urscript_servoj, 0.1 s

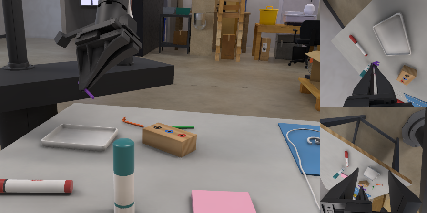R joints 30 -22 131 45 93 -36, 291 -208 150, 41 18 -90, -85 44 -29, 75. L joints 35 26 98 16 86 58, 454 -30 110, 50 -42 -76, -21 79 -57, 4. Camera 974 -277 247, -74 60 -30, 62 78 2
servoj([0.5166, -0.3922, 2.2851, 0.7910, 1.6152, -0.6349]) # right
rq_move(0) # right
servoj([0.6031, 0.4561, 1.7086, 0.2727, 1.5061, 1.0085]) # left
rq_move(242) # left

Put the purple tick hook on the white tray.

servoj([0.7163, 0.5229, 1.6318, 0.3211, 1.6796, 0.8035]) # left
rq_move(255) # left
